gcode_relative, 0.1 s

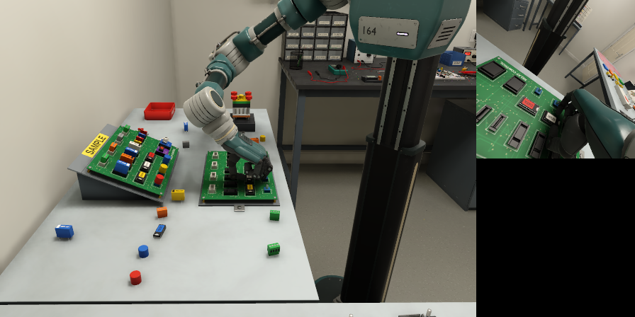R 346 -145 19, 0 0 -100, -75 66 0, 12, tips 17 28 107, 17 66 108, 6 43 70, -10 42 60, -22 40 54. Base. Camera 876 419 456, -59 -68 -44, -76 65 1

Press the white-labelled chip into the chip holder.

M100 (middle) 0.0 -0.2 2.0
M100 (ring) 0.0 0.6 1.0
